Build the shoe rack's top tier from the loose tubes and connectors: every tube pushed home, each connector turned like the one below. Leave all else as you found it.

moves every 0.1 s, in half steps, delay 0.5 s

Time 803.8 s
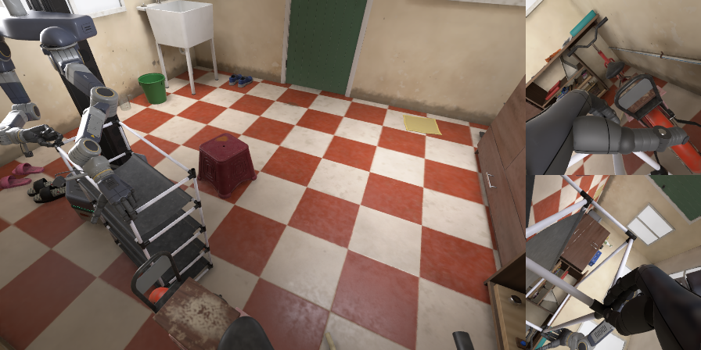C542 R282664474579499438562501579004t515538624i523557625m506557625r490540566l479539559e194670552 L395667381520597485425525561053t592501598i521433626m504433626r490460566l478460559e348618483

R504498498 L494498507
R504498498 L494498507m499501499
R506498498 L492496508m499503497
R506498498m501502502 L492496508m499506496
R505498496m501503502 L492498508i500500499m500510496
R505498496m501504503 L491496508m501514495
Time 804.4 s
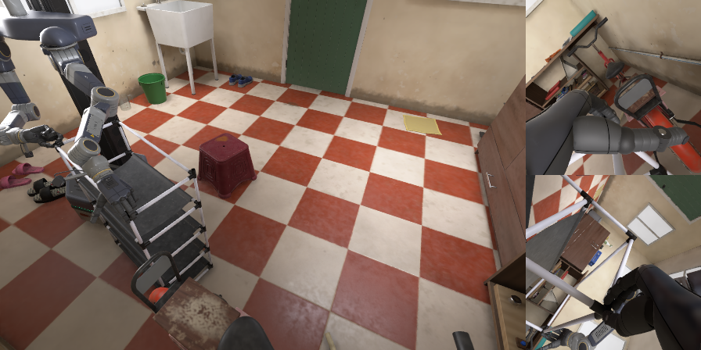C542 R282664473579499438562501579007t515536624i524558626m506557625r490540566l479539560e194670552 L394667381520597485425525561053t592501598i521433626m504432626r490460566l478460559e349619483

R507500495m500505503 L491496508i500501498
R507500495m500506504 L490496507m502514496
R508500494m500507504 L490496507
R508498494m500508504 L489496509i499503501m502514495
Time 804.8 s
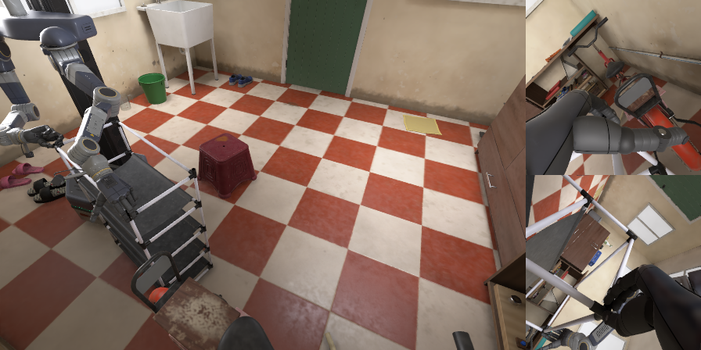C542 R283664473579499438562501579006t515536624i524558626m506555624r490540566l479539560e194670551 L393667382520597485425525561055t592501598i521433626m503428626r490460566l478460559e349619485

R508498494 L487496510i499506501m501515494
R508498492m501509505 L486498508
R508498492t500501500m501510506 Li499509499
Rm501511506 Li499511498m500517494
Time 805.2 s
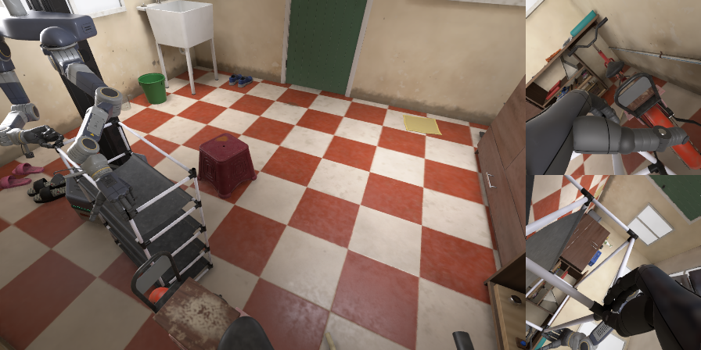C542 R283664472579499439561501579006t515535625i524558626m506554623r490540566l479539560e194670550 L393667383520597485425525561056t592501598i521432624m504428626r490460566l478460559e350620486

Li499512497
Rm501512506 Li499511497
Rm501513506 Li499508497
R508500492m501513507 L487498506i499507497
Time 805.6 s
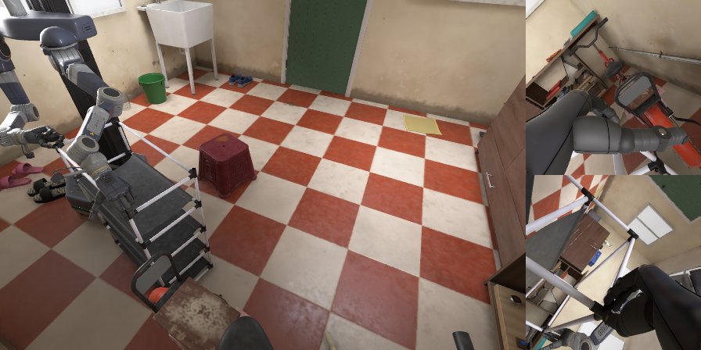C542 R284664472579499439561501579006t515535625i524558626m506555623r490540566l479539560e194670549 L392666384520597484425525561057t592501598i521431626m505426627r490460566l478460559e351621487

R509500490i500499499m501513507 L486498508i499506498
R511500489t499500499m501514507 L484498509i499508497
R512500488 L484498509i499511497
R512500488m501515508 L482498508i499514496
R512498488i500501501m501516508 L482498508i499516496
Rt501503499m500505503
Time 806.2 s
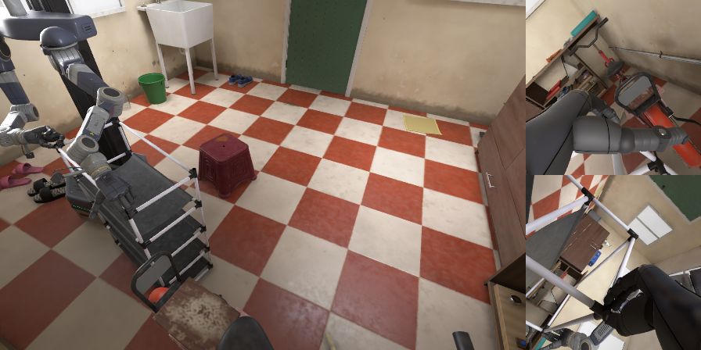C542 R284664472579499439561501579006t515536625i524558626m506556623r490540566l479539560e194670549 L392666384520597484425525561057t592501598i521432626m505426627r490460566l478460559e351621487

Rt501507498i499498499m500501501r500500498l500501498 Li499508498
Rt501508498i499497498m500500501r500500497l501500497
R509498490t501508498i499497499m500500501
Rt501505499i500498500m500502502r500500497l501500497
